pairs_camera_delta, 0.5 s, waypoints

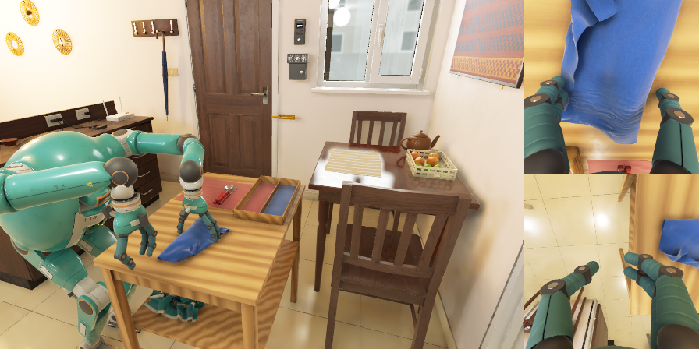R -318 211 734, 0 92 39, 31 -37 87, 35, tips 0 -27 146, 12 25 146, -12 25 146. L -226 206 1003, 1 92 39, -95 -11 30, 126, tips 0 74 146, 12 -73 147, -12 -73 147. Base. Camera 1356, -1 -92 -39

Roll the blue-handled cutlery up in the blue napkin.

R: position x=+0 y=+0 z=+0 thumb thumb_x=+0 thumb_y=+0 thumb_z=+0 index index_x=+0 index_y=+1 index_z=+0 middle middle_x=+0 middle_y=+1 middle_z=+0 | L: position x=+0 y=-8 z=-3 rotation rx=+0.5 ry=-0.2 rz=-0.7 thumb thumb_x=+0 thumb_y=+0 thumb_z=+0 index index_x=+0 index_y=+0 index_z=+0 middle middle_x=+0 middle_y=+0 middle_z=+0
